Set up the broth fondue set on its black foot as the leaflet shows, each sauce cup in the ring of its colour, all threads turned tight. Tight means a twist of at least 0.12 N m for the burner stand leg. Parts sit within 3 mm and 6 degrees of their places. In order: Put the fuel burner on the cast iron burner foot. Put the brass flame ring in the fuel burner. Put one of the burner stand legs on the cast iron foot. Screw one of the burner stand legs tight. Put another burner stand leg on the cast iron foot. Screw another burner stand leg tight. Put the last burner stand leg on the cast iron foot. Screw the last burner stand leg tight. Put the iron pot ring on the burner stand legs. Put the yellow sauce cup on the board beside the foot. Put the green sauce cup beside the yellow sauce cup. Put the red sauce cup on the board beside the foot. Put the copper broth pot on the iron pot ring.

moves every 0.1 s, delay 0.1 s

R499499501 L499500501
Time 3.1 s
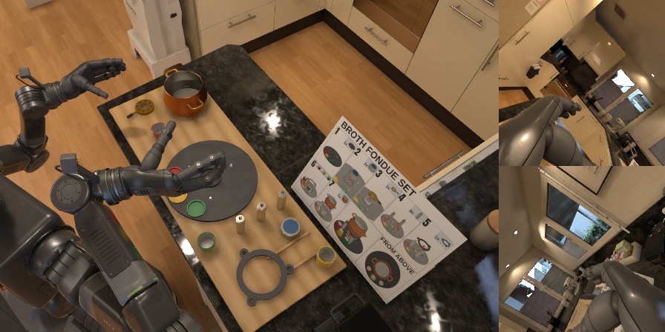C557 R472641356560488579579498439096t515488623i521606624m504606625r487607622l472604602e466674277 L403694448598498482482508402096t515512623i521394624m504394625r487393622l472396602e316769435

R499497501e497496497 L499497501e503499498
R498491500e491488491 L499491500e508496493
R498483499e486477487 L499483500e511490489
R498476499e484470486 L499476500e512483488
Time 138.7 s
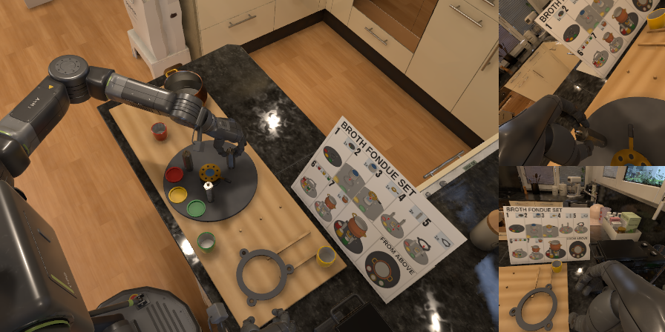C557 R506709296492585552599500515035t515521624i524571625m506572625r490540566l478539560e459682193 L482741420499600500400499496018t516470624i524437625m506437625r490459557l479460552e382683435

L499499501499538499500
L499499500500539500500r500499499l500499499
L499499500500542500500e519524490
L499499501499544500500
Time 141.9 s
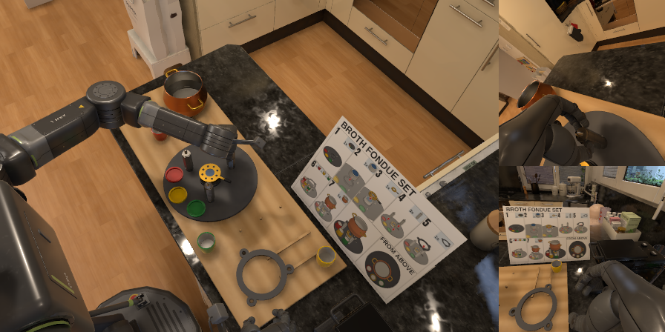C557 R506709295492585552599500515035t515521624i524571625m506572625r490540566l478539560e459682193 L483741420501600499507499400021t515472624i524436625m507436625r490460566l479461560e409691420

L498499500500493501500t500499500i499500500m500501500
L499499500500504500500t501494498i499503499m499503499r500500499l500499498
L499500501500518500500t502488496i499505498m499506497r500500497l501500497
L499500501500529500500t502487496i499506498m499507497l501500497
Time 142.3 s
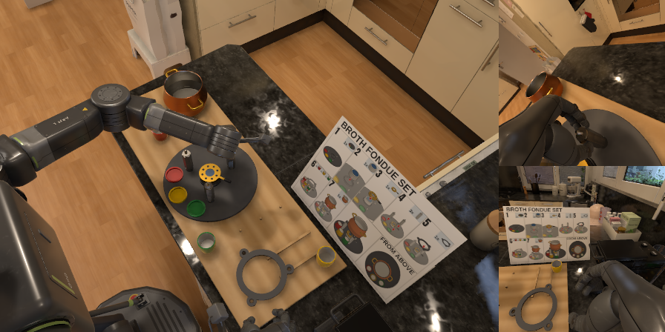C557 R506709296492585552599500515035t515521624i524571625m506572625r490540566l478539560e459682193 L483741420500600500504500400019t515471624i523437625m506437625r490460565l479461558e408691420

L499499501500539500500i499507499r500500497l501500497e471494522
L499499501500546500500r500500497
L499499500500549499500l500500498
L498500500499551499500t500487497r500500497l500500498e462495521
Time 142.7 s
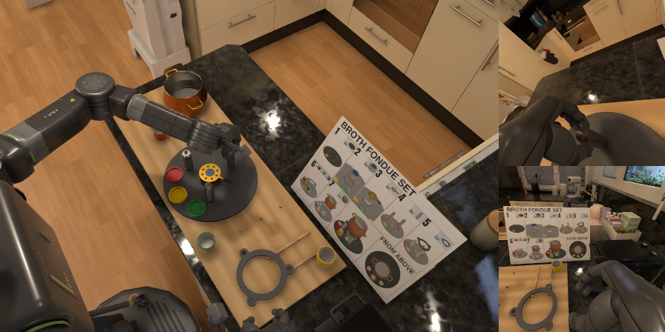C557 R505709296492585552599500515035t515521624i524571625m506572625r490540566l478539560e459682193 L483741420500600500446500416018t516470624i523437625m506438624r490460561l479461555e395689429

L498500500499551500500
L498500500500550500500i499507498r500499497l500499498
L499500500500548499500e478494509
L499500500499544499500
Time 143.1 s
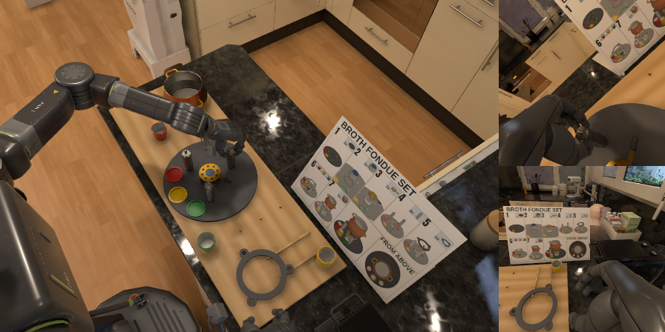C557 R506709296492585552599500515035t515521624i524571625m506572625r490540566l478539560e459682193 L483741420500600500404500471017t515469624i523437626m505438624r490459558l479460553e383687434

L499499500499541500500i499508497r500499498l500499498
L499500500499539500500
L499500500500540500500
L498499500500541500500r499499499l500499499
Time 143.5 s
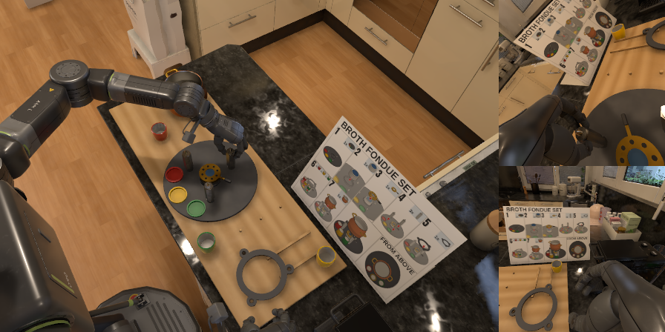C557 R506709296492585552599500515035t515521624i524571625m506572625r490540566l478539560e459682193 L483741420500600500404500527017t515469624i523437625m505438624r490459556l478459551e383688434

L498499500500544500500
L498499500500545499500
L499499500500542499500e534503483
L498499500500534499500
